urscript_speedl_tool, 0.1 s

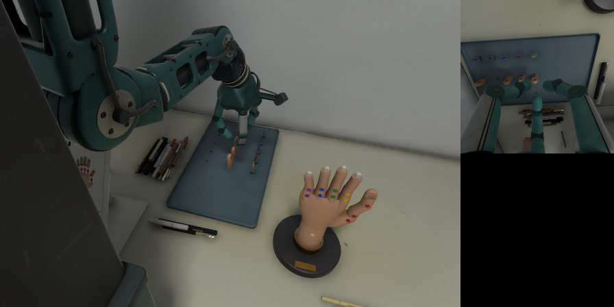R 30 433 543, 1 100 -2, -75 -1 -66, 25, tips 0 -21 152, 17 10 152, -18 10 152. Base. Camera 553, 2 67 74, 100 -3 0

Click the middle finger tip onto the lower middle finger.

speedl(in_tool([-0.041, 0.003, 0.119, 0.00, -0.03, -0.14]), a=5)
rq_move(213)
set_thumb([0.000, 0.000, 0.000])
set_index([0.000, 0.000, 0.000])
set_middle([0.000, 0.000, 0.000])
set_base([0.000, 0.000, 0.00])
